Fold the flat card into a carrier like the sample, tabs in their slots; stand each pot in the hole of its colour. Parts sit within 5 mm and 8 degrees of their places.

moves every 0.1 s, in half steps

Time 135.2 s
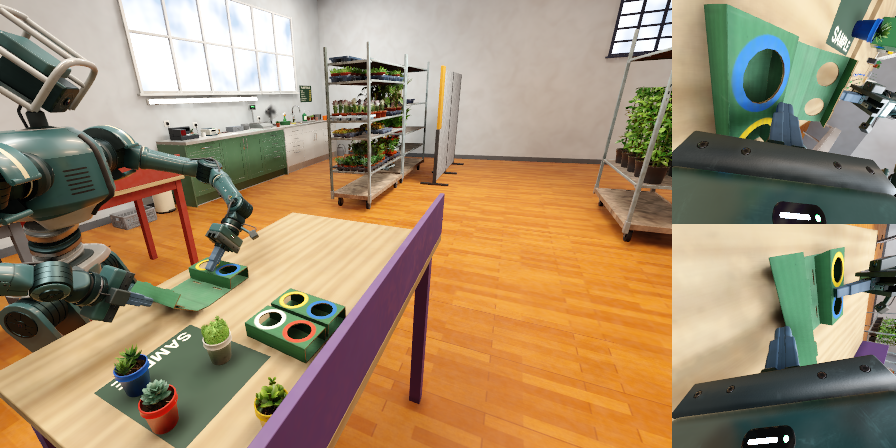C521 R382614416532567567530426560000e320537334 L403616458467564431472423443000e377561554

R518466533508502494500
R521468538
R523472542
R524476547500498500500
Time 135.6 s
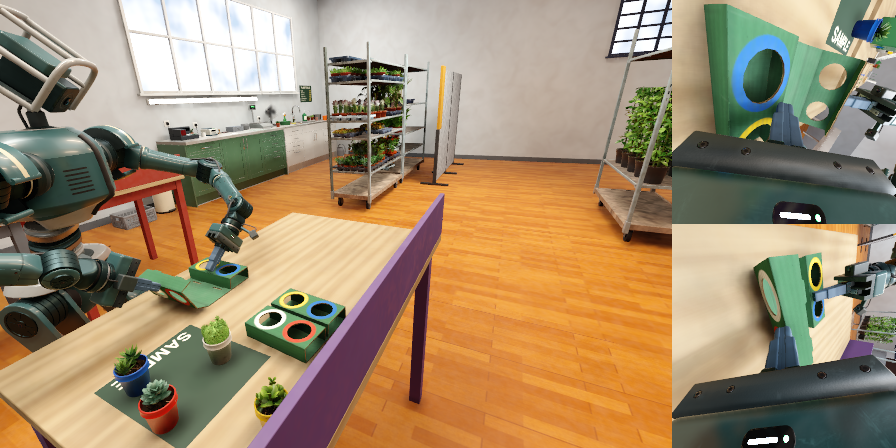C521 R385608423534564568529423558000e323539334 L403616458467564431472423443000e377561554

R525480551
R527486555
R530494558e568524517
R532504564
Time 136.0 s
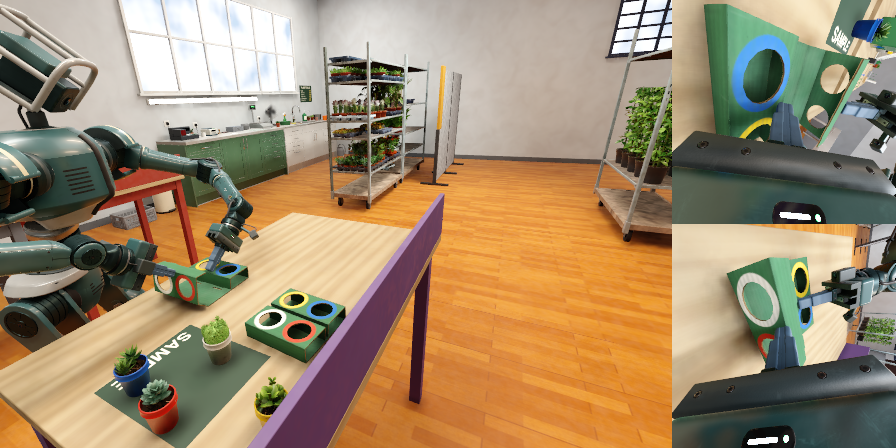C521 R391605434534564568529424558000e334544336 L403616458467564431472423443000e377561554

R532512567
R527518552
R520518540
R511512520
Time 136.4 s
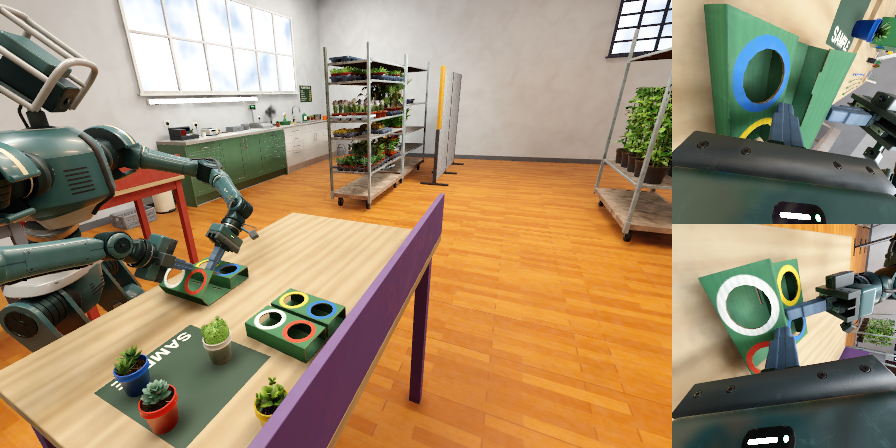C521 R397607446534564568528423558000e347551342 L403616458467564431472423443000e377561554

hold
hold
hold
hold
R506518511
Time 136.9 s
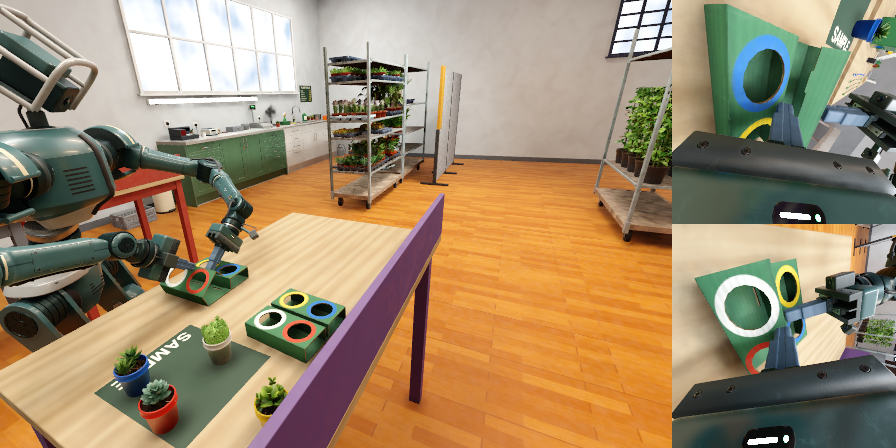C521 R397608447534564569528423558000e348551343 L403616458467564431472423443000e377561554

R511532523
R513536521
R510530516
R504518507
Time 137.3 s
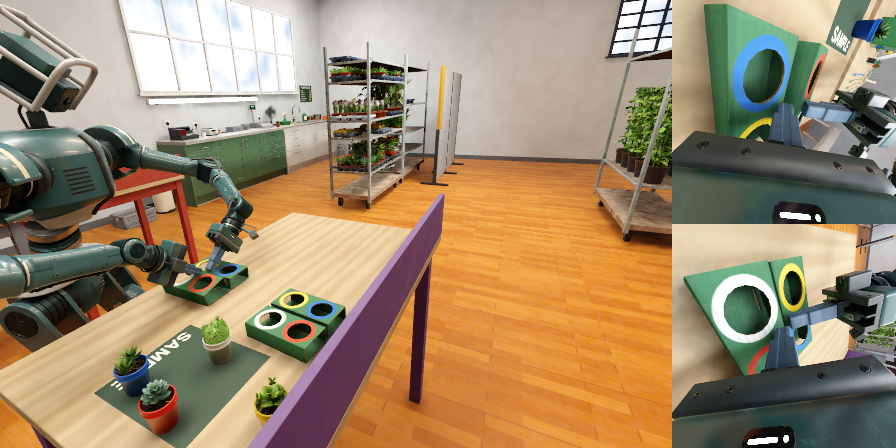C521 R399614451534564569528423558000e352556346 L403616458467564431472423443000e377561554

R503508503
hold
hold
hold
R503506500
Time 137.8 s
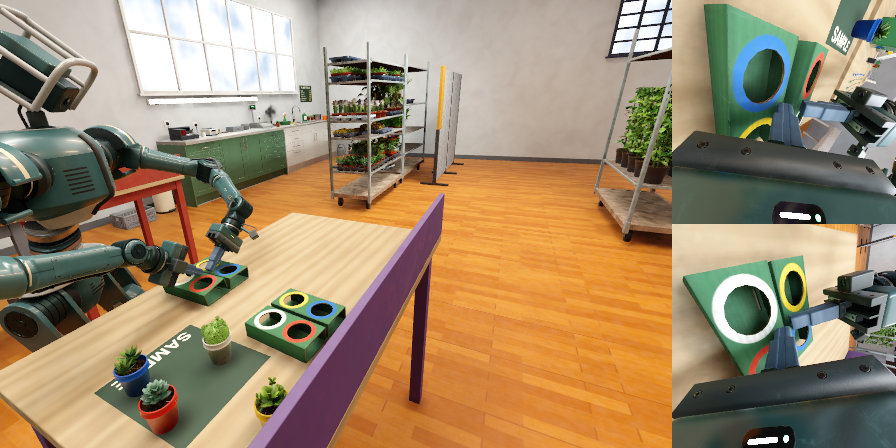C521 R399615451534564569528423558000e352557347 L403616458467564431472423443000e377561554

R503510500
R503514500
R503514503
R504516504
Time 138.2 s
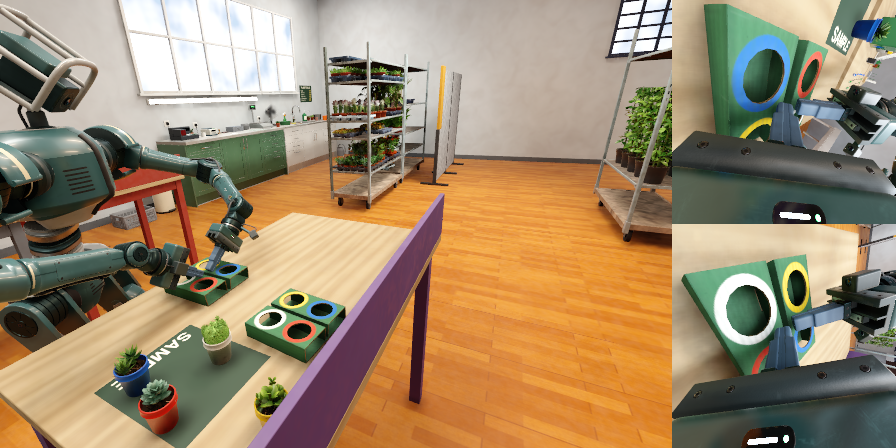C521 R399617452534564569528423558000e353558347 L403616458467564431472423443000e377561554

R506518506
R504514504
hold
R503504500
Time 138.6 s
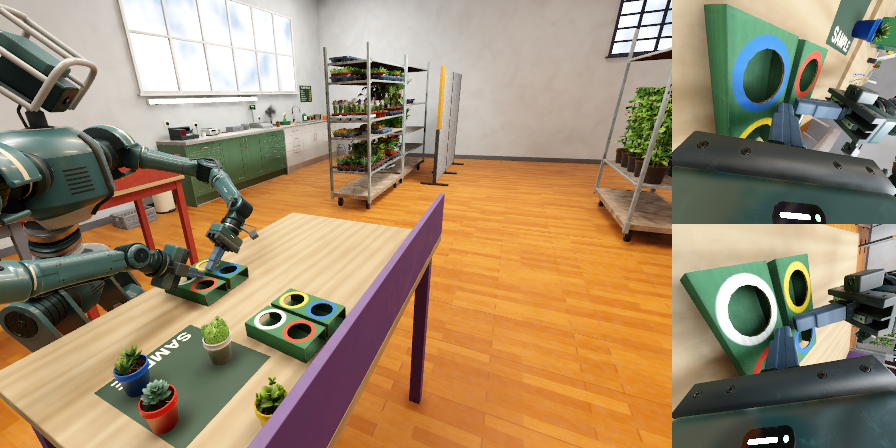C521 R399617452534564569528423557000e353559348 L403616458467564431472423442000e377561554

R501494499
R499486496
R499480496
R500486494
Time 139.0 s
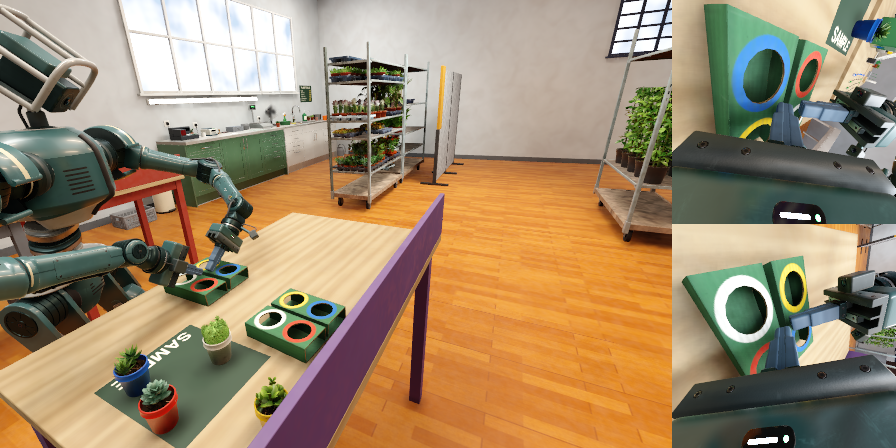C521 R399614451534564569528423558000e353558347 L403616458467564431472423443000e377561554

hold
hold
hold
R501478484493500504500 L499500499
R503454463484498507500 L500484503503500500500
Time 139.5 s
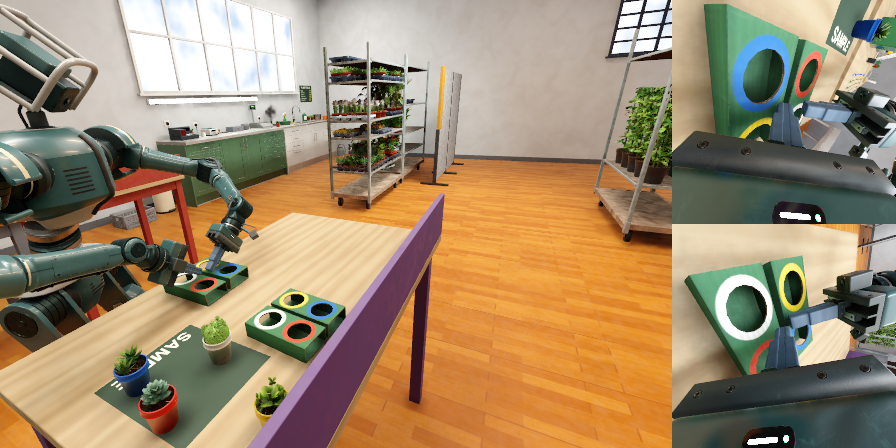C521 R399614451534565568529424558000e352555346 L403616458467564431472423443000e377561554

R503446435477498508500 L493464516511500494500
R500454412475498511514 L482450533523500489510
R500462398473498513500 L473450547528500486508
R500472395473498513526 L467456555531500486521
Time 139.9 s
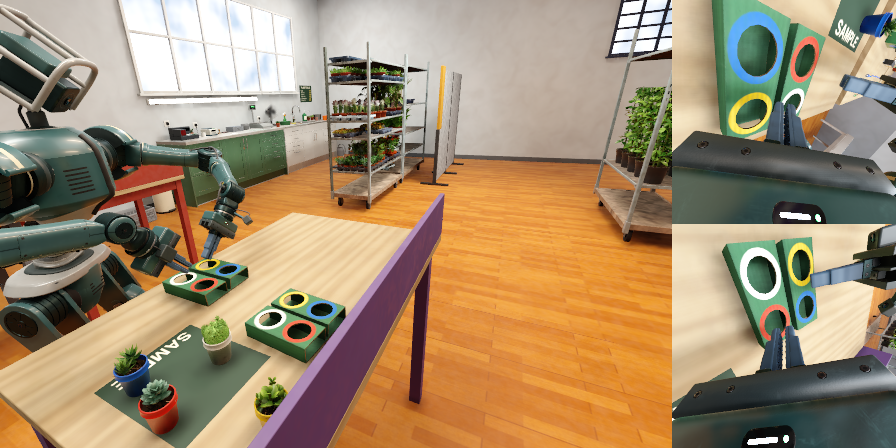C521 R400602432527579555534439572011e345543340 L400607464472575440467434433008e378549560

R502478391472498511500 L467460558530500487500
R503482390472498511523 L469466554527500487525
R504488388470498513500 L470470552527502487500
R504490388470498513521 L470470552527502487535
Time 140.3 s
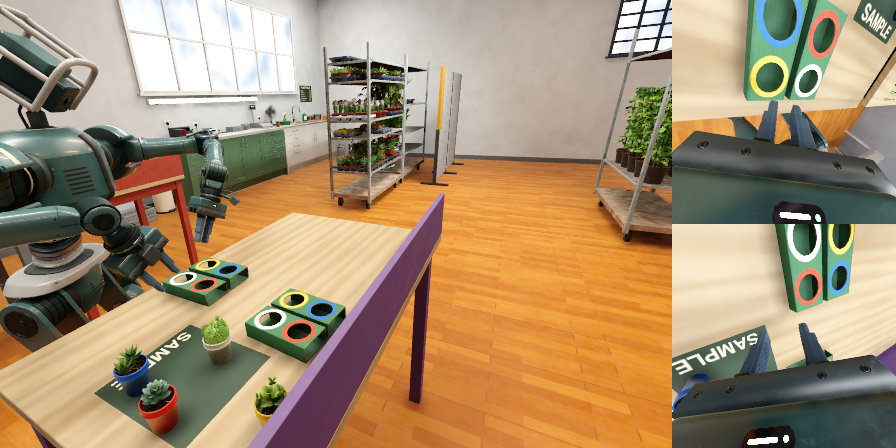C521 R400597409519591538537458583043e336539336 L393599476480588458461453421023e375535567

R506494387470498513500 L470472552525500489500
R504496385472498514521 L469472554525500489531
R504498388473498513500 L470472552527500487500
R504502388472498511514 L470472552527500487530e482448510
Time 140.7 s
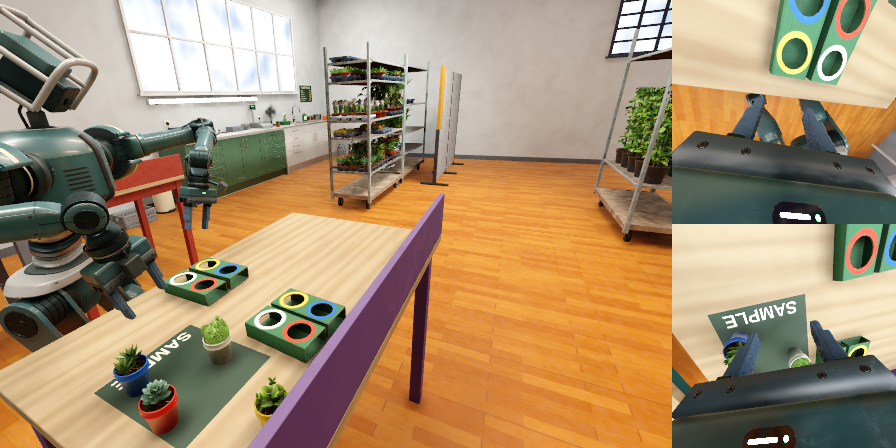C521 R401596385509598520538478590072e331537335 L387593487489596475458473413059e371524571

R503508393472498511500 L469472554527500487500
R503514404475498511500 L470474555527500487500
R502514434482500510500 L472476551524500490500
R501512459489500506500 L476480544523502492500
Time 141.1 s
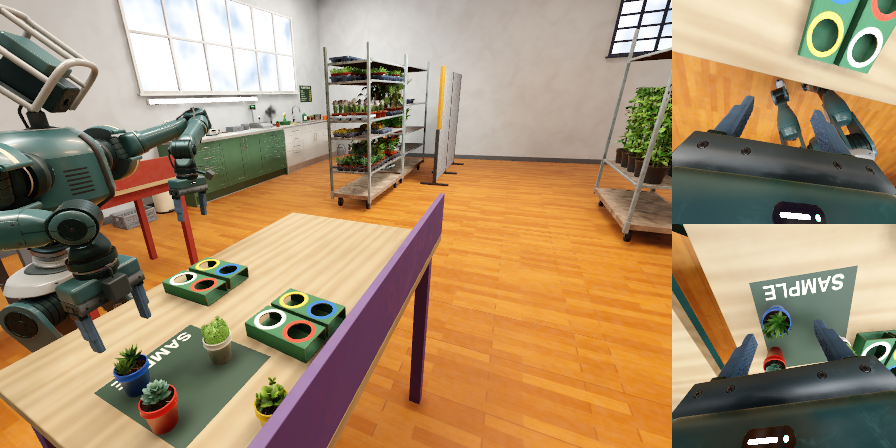C521 R401598366501600503538497592080e331537335 L380587498498600494457494410080e367515574

R501508482 L486488525
R500504494497500500500 L494496508504500499500
hold
hold
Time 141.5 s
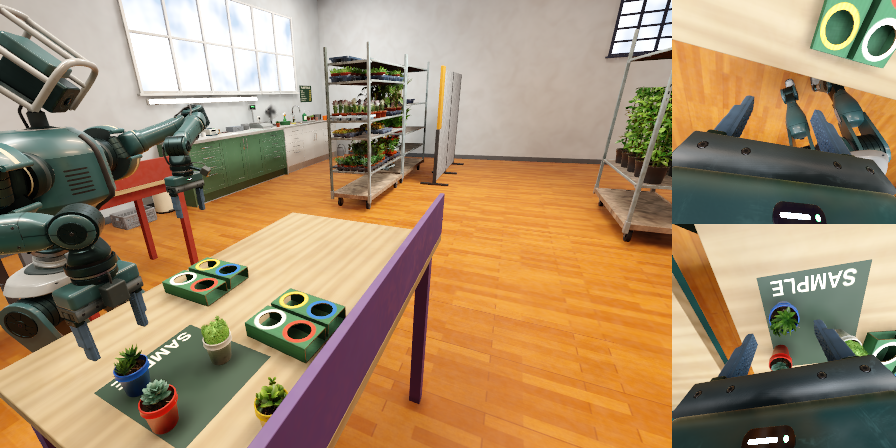C521 R401599363500600500538500593080e331538335 L378585502500600500457500410080e365513574

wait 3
L499500499
hold
R501498501 L499500499
hold
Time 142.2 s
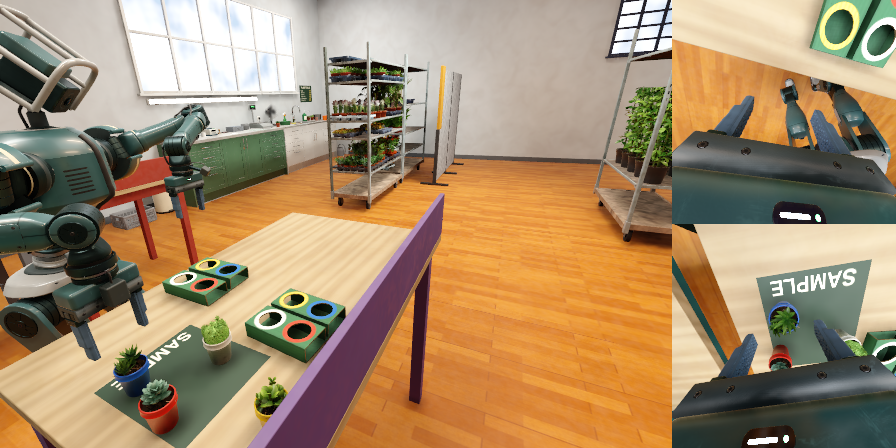C521 R401599364500600500538500593080e331538335 L378585502500600500456500410080e366513574

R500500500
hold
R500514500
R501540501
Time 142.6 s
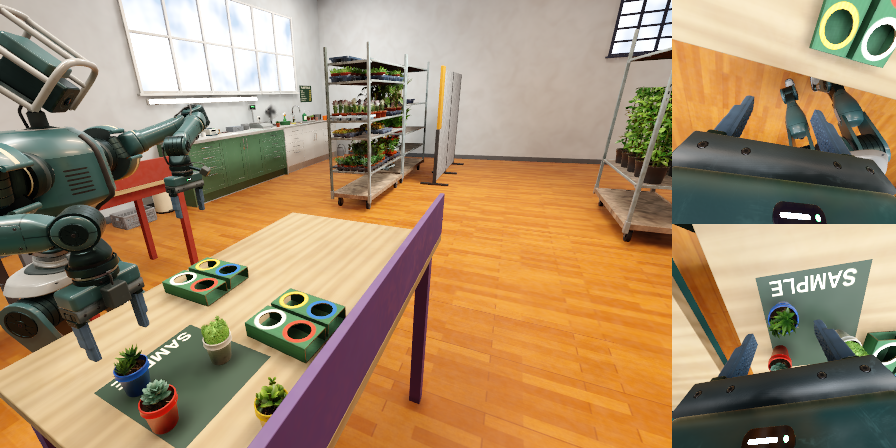C521 R401601364500600500538500593080e331538335 L378585502500600500456500410080e366513574

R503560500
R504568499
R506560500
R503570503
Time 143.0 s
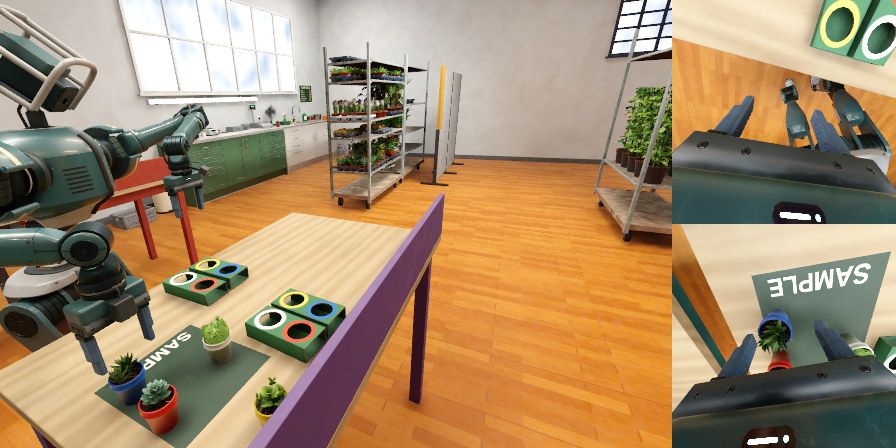C521 R402607363501600495539504592081e334539336 L377585502501600499456500410080e366513574

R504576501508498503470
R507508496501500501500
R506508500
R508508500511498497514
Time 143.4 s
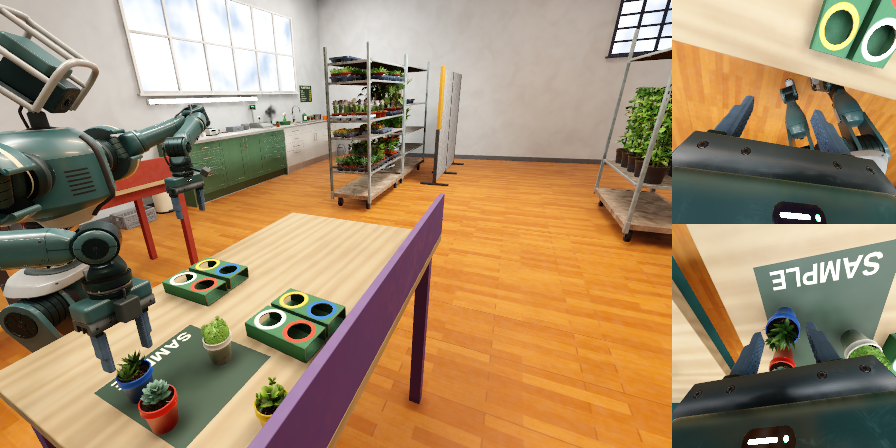C521 R404607362500600491540509591055e335540336 L379586501500600500456500410080e366513574

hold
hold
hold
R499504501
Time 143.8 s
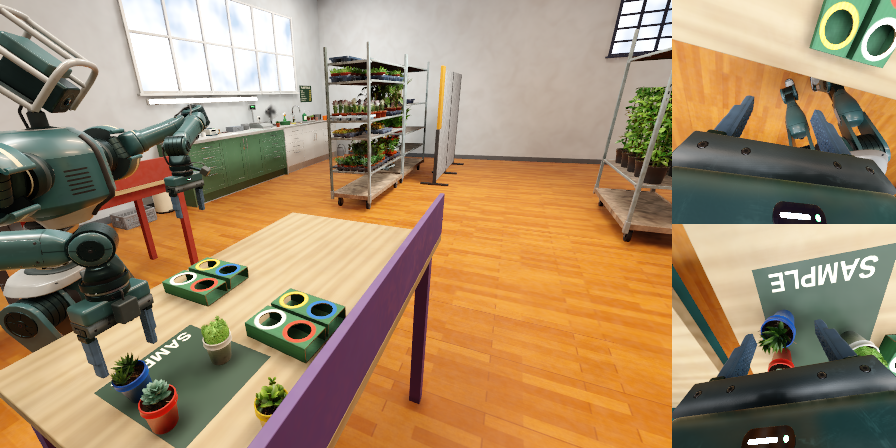C521 R403608362501600493540506592082e334540336 L378585502500600500456500410080e365513574

R499500501
hold
R500500500
R500486500503498500500
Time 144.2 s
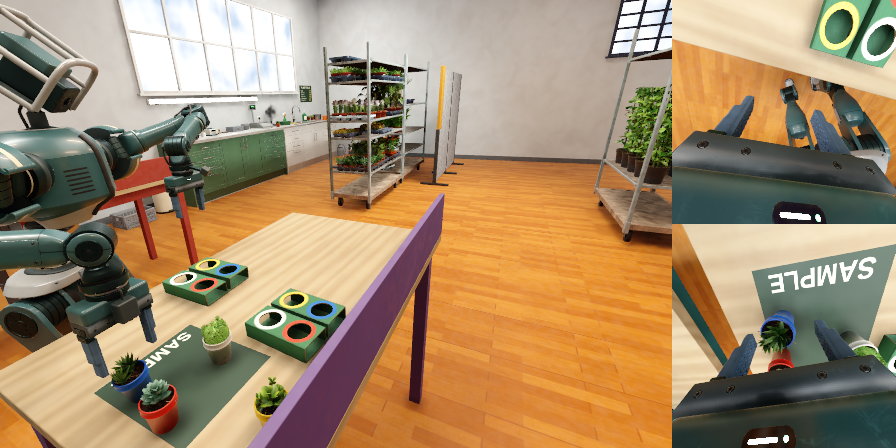C521 R403607362501600494539505592081e334540336 L378585502500600500456500410080e365513574

R501466499506498500500
R506456494508498500500
R509460489510498501500
R507474490510498501500
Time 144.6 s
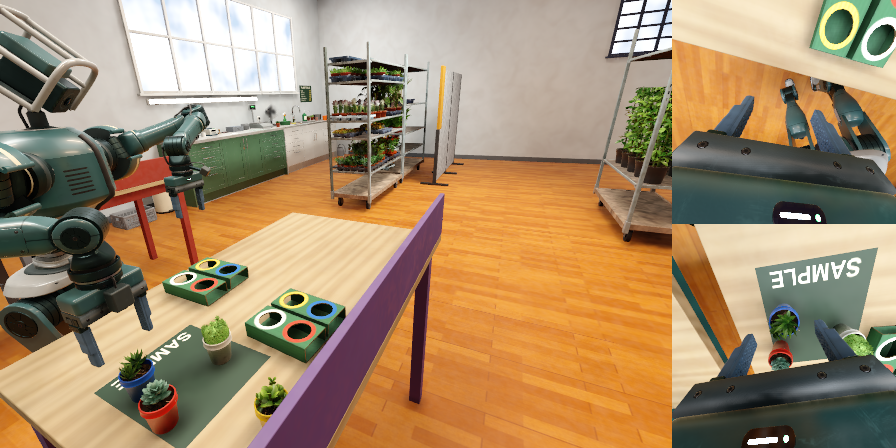C521 R404599361500600501538499593081e333538336 L378585502500600500456500410080e366513574

hold
hold
hold
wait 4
R499500499
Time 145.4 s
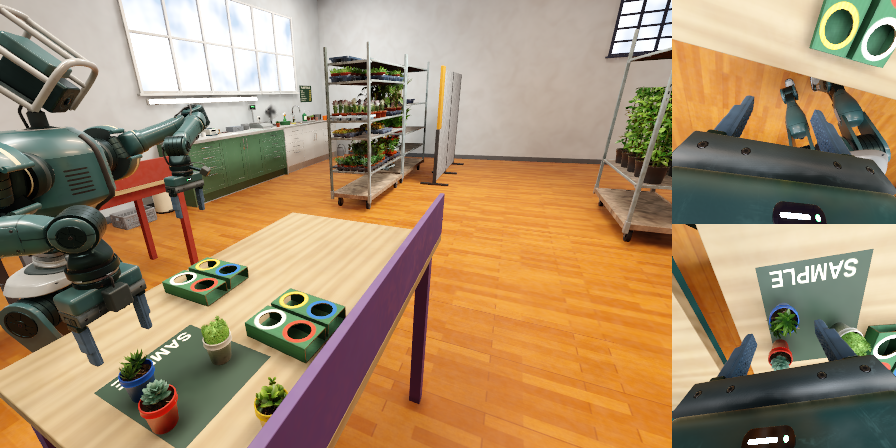C521 R404599360500600502538498593081e333538336 L378585502500600500456500410080e366513574

hold
hold
R500506500
R501528501
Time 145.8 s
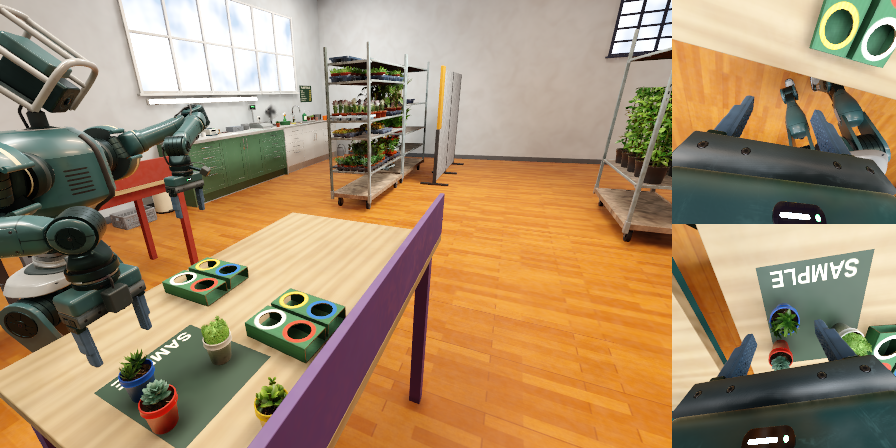C521 R404600360500600502538498593081e333538336 L378585502500600500456500410080e366513574

R503550500
R504564499
R506566500
R506556500
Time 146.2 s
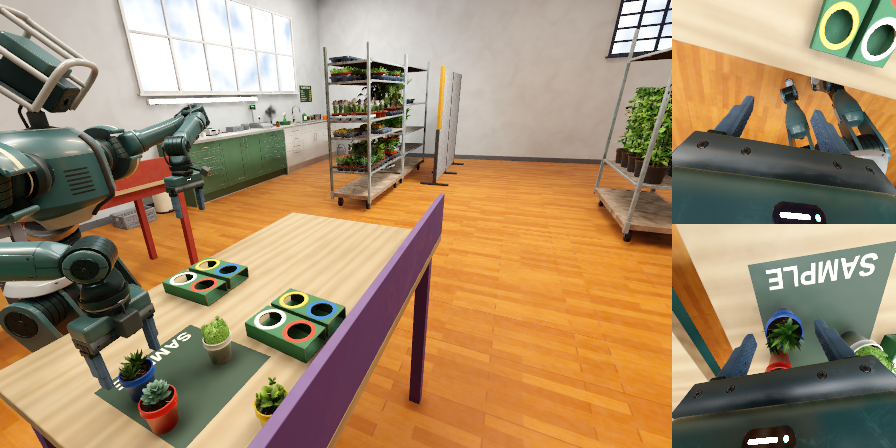C521 R405613360500600502537498593081e335540336 L378585502500600500456500410080e366513574

R504540499
R503520497
hold
R500500500
R500500500500500500470
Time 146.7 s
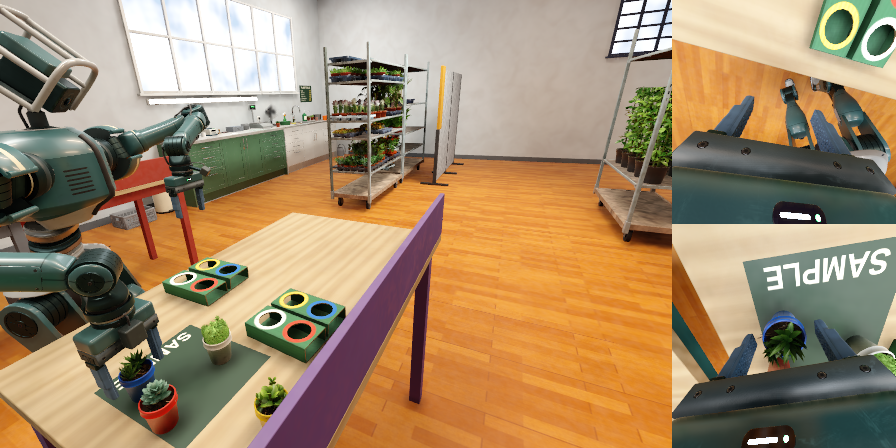C521 R406617360500600502537498593081e336542337 L378585502500600500456500410080e366513574

hold
hold
hold
hold
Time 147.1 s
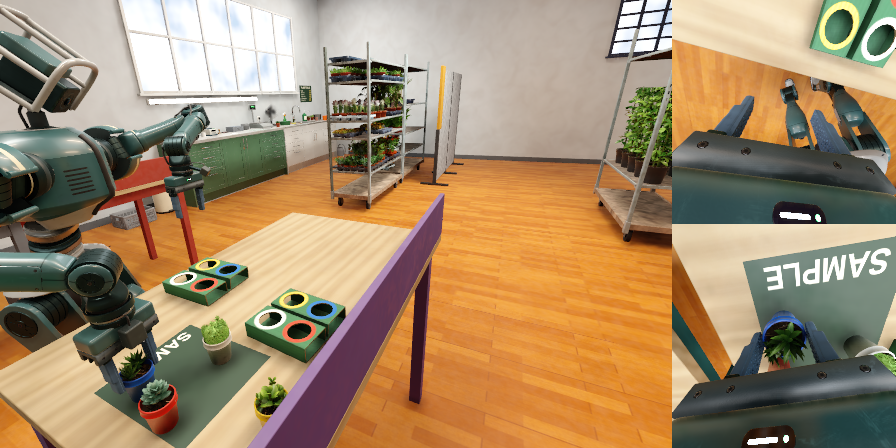C521 R406617360500600502538498593055e336542337 L378585502500600500456500410080e366513574

hold
R500496500
R500482500
R500462500
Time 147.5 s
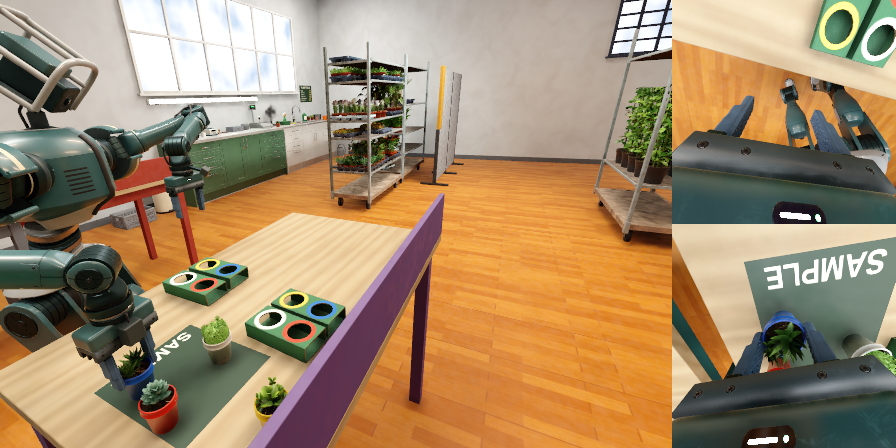C521 R406614360500600502538498593054e336541337 L378585502500600500456500410080e366513574

R499448501
R499442501
R500450500
R500462500
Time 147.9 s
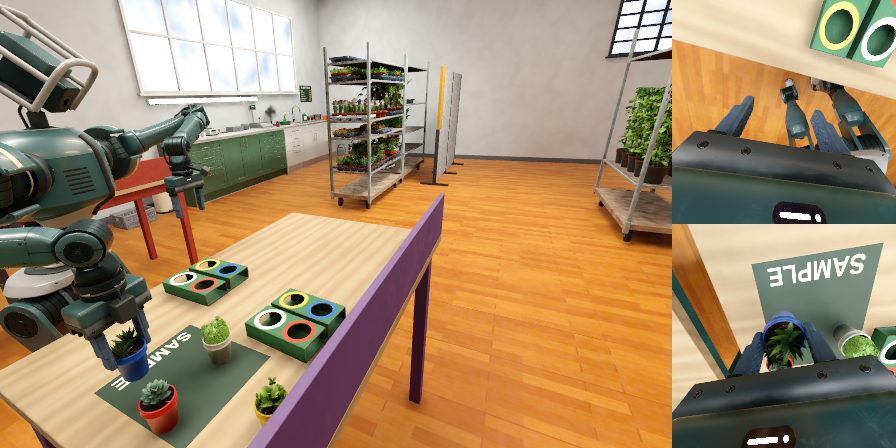C521 R406603360500600502538498593054e334539336 L378585502500600500456500410080e366513574

R500480500
hold
hold
hold
R501492527500494500500
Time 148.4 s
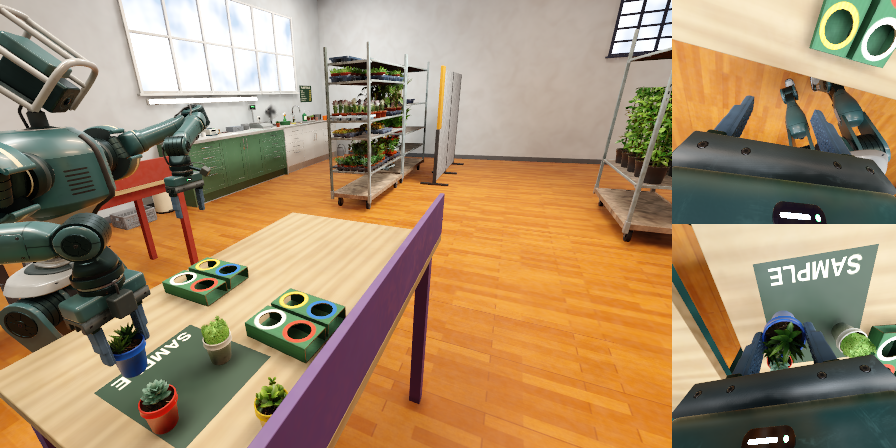C521 R406602360500600502538498593054e334539336 L378585502500600500456500410080e366513574

R504484555500490500500e523498506
R508482579500488500500e534496509
R508488591500486500500
R507494595500486500500
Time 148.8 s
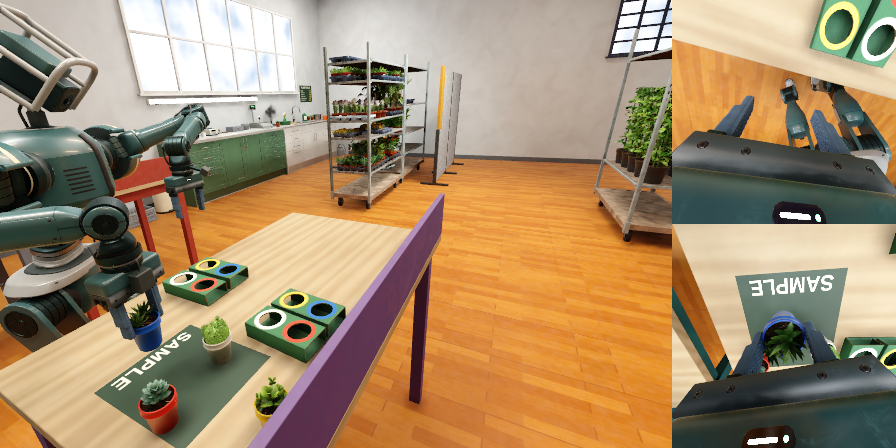C521 R407599375500600502529498596054e341539338 L378585502500600500456500410080e366513574

R508496596500486500500
R508498593500486500500
R508498593500486500500
R508498596500486500500
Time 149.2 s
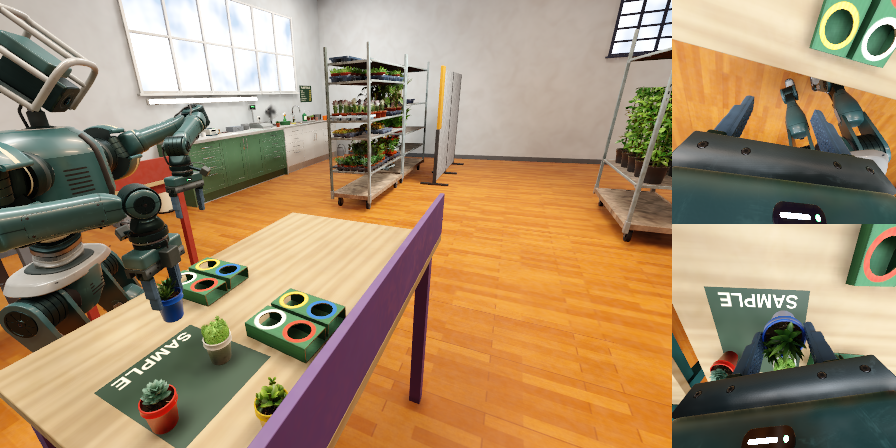C521 R409598396500600502519498598054e353541344 L378585502500600500456500410080e366513574

R508500596500486500500
R510502595500486500500
R510502595500486500500e564502552
R510502595501486501500
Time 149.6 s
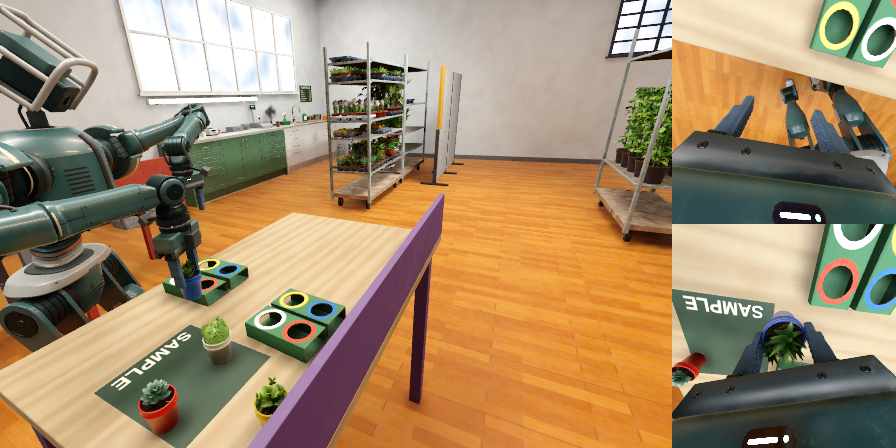C521 R410598414499600501510499599054e367543354 L378585502500600500456500410080e366513574

R508502593503486500500
R507506595501486499500
R510506595500486500500
R510508595500486500500
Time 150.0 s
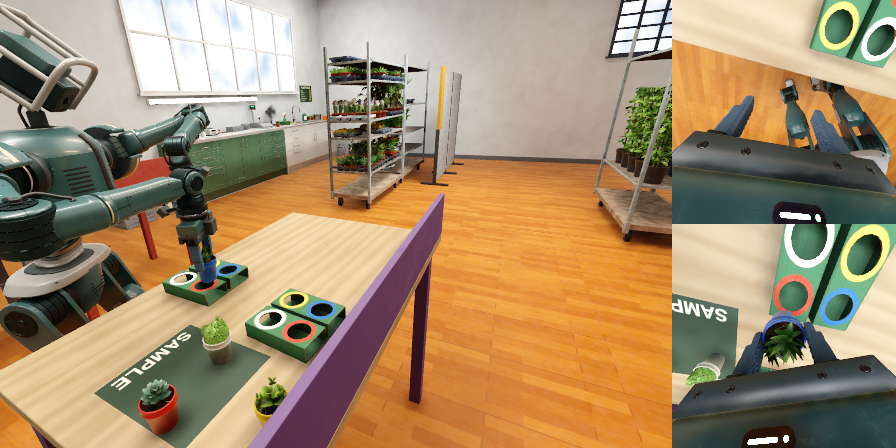C521 R413599437499600502498498600054e379545368 L378585501500600500456500410080e366513574

R508510593500486500500
R507514589500486500500
R507518581501488499500
R506516559501490499500
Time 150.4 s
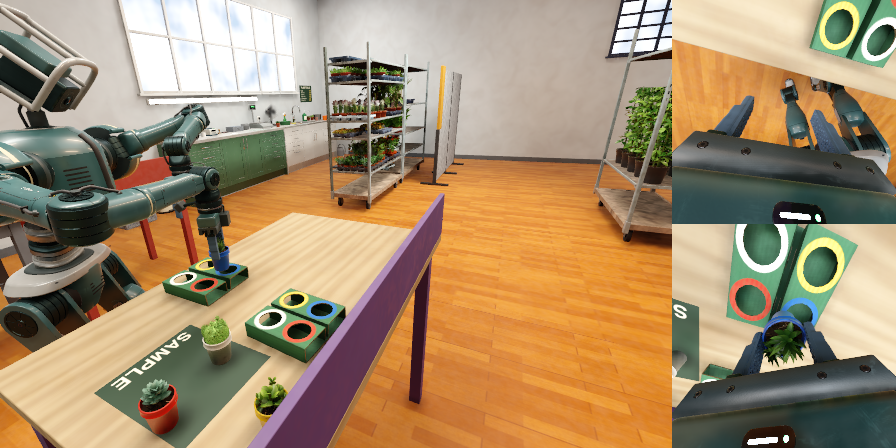C521 R414603456499600502488498599054e387547385 L378585502500600500456500410080e366513574

R504510533
R503504514
hold
hold
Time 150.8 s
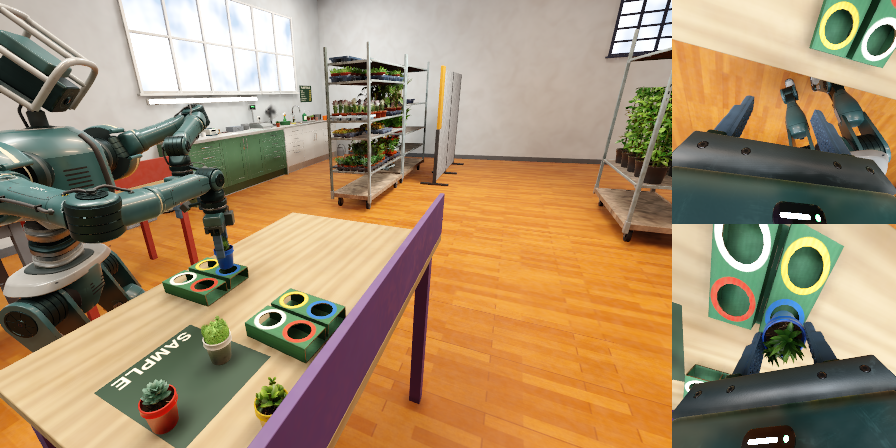C521 R415604461499600502486498599054e388548389 L378585502500600500456500410080e366513574

hold
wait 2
R500516500
R501534501
R501546501
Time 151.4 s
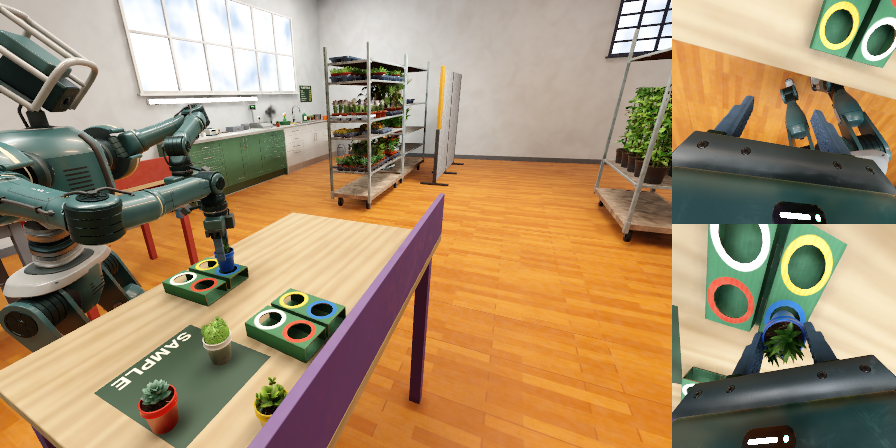C521 R415607461499600502486498599054e388549389 L378585502500600500456500410080e366513574

R500546500
R500538500
R499528499500500500518
R501514499
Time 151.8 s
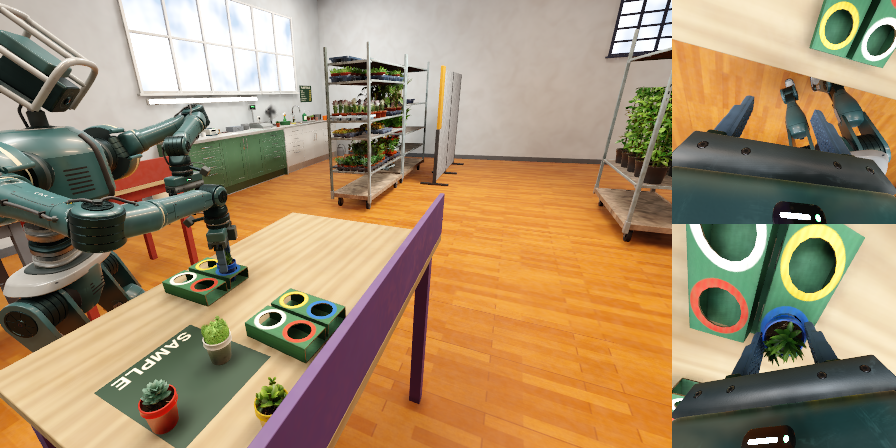C521 R415616461499600502486498599060e388553390 L378585502500600500456500410080e366513574

hold
hold
R499494499
R499472501
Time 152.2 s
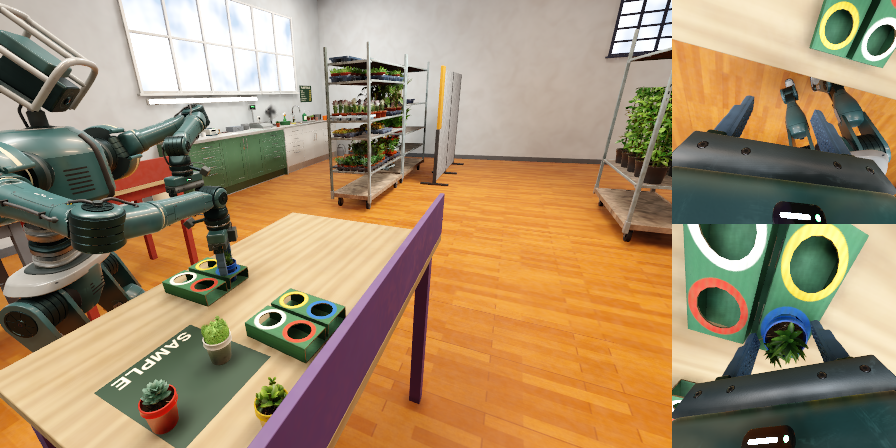C521 R415616460499600502486498599072e387553390 L378585502500600500456500410080e366513574

R500444503
R501420501
R501412493
R510426462500502500500
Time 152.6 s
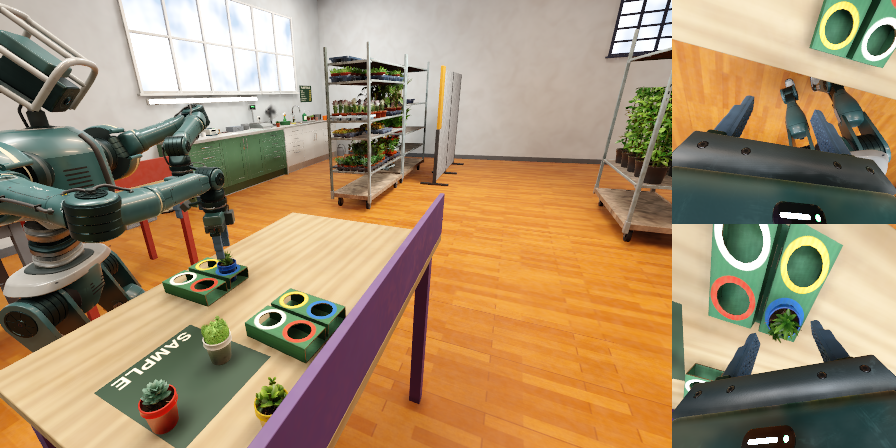C521 R415601460499600502486498599072e389546388 L378585502500600500456500410080e366513574

R517450426500506500504
R523474404500510500500
R524486397499510501500
R527494394499510501500
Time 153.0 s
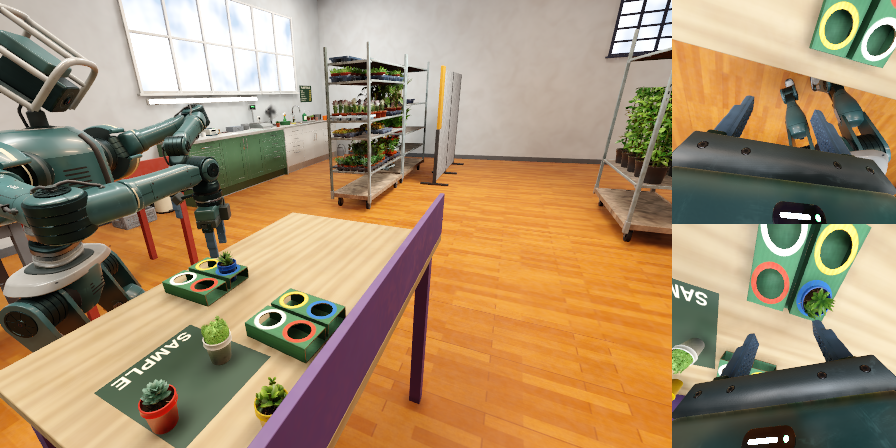C521 R420594442499600502492498600076e383542375 L378585501500600500456500410080e366513574

R527498394500510500504
R526500393500510500500
R526500393500510500500
R526502395500510500500
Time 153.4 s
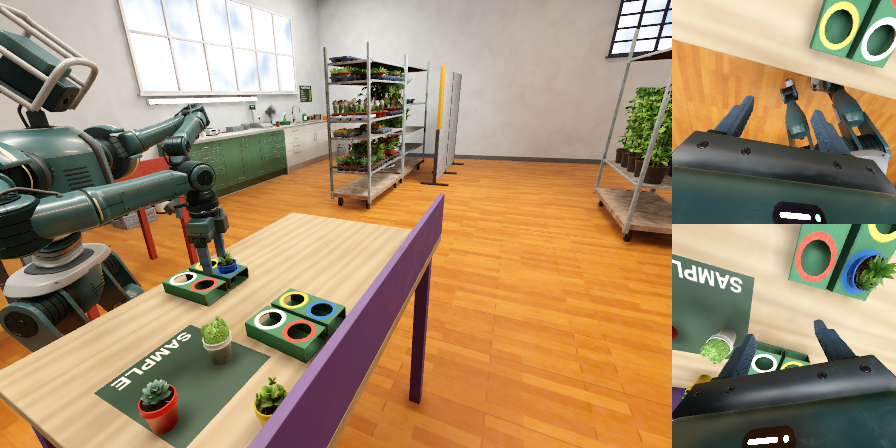C521 R425593419499600502500498600080e375542362 L378585502500600500456500410080e366513574

R527506397500510500500
R527508394499510499500
R527510394499510499500
R523514401500510500500
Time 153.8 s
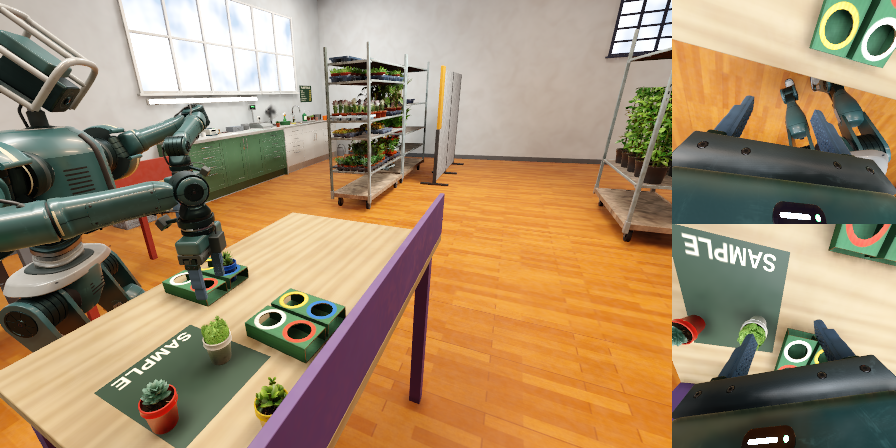C521 R431595396500600502507498600080e367542354 L378585502500600500456500410080e366513574

R521520411499508501500
R517518435497506500500
R510514465499504499500
R504508484
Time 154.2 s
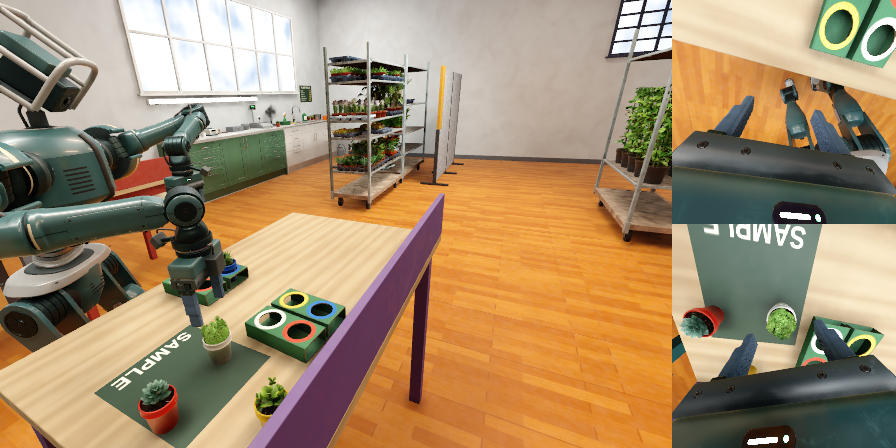C521 R434598382499600502511498599080e365542352 L378585501500600500456500410080e366513574

hold
hold
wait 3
R501498501
Re500494500
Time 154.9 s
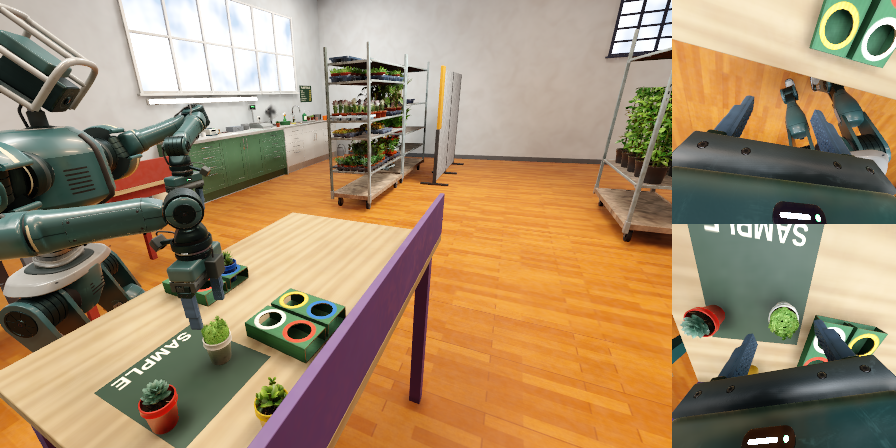C521 R434599381500600502512498599080e365542352 L378585502500600500456500410080e366513574

hold
hold
hold
R500526500
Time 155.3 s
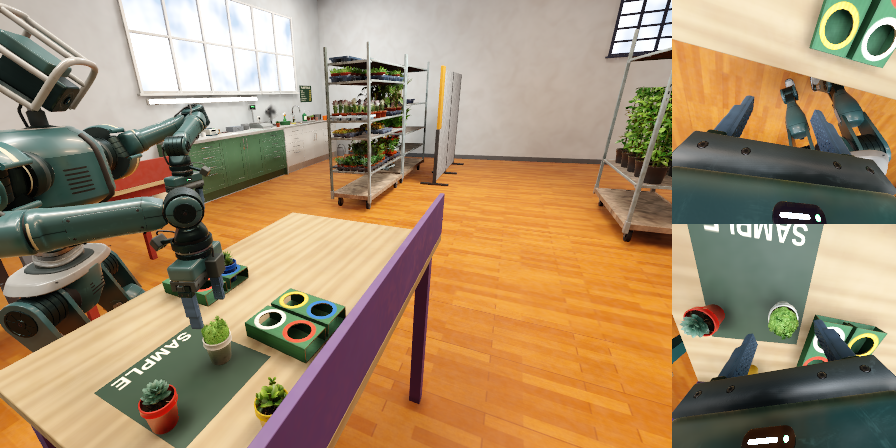C521 R435599381500600502512498599080e365542352 L378585502500600500456500410080e366512574

R500552500
R503568500
R506566500
R506556500
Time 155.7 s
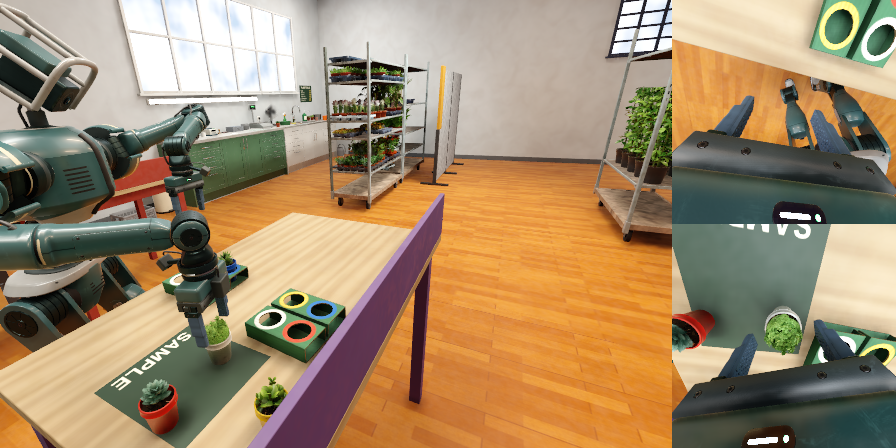C521 R435611381499600502512498599080e365546353 L378585502500600500456500410080e366512574

R504540499
R503520500
hold
R500500500
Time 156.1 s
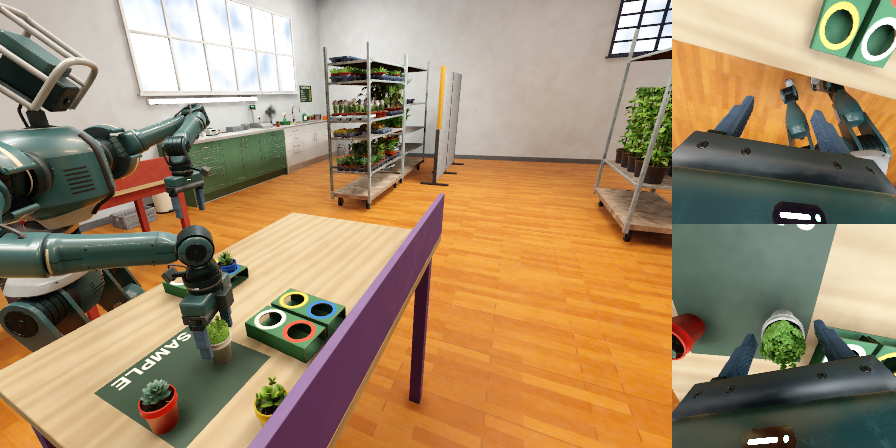C521 R436617381500600502512498599080e366548354 L378585502500600500456500410080e366512574

R500500500500500500471
hold
hold
hold
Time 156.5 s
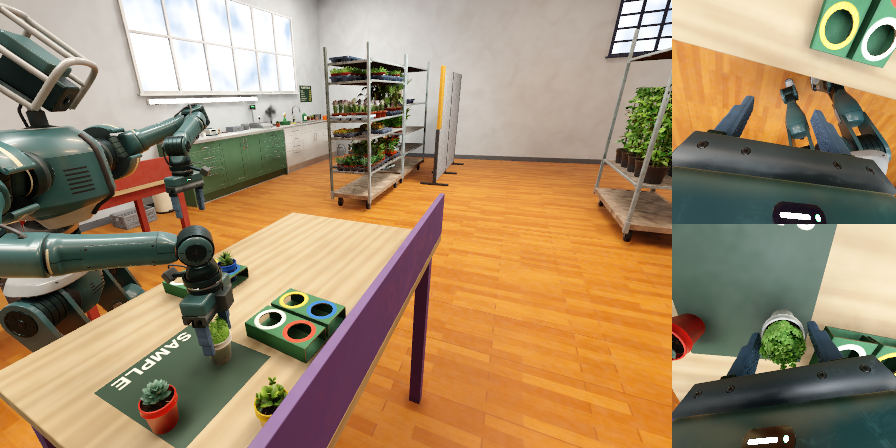C521 R436617381500600502512498599059e366548354 L378585502500600500456500410080e366512574

hold
hold
R500496500
R500480500
R500462500
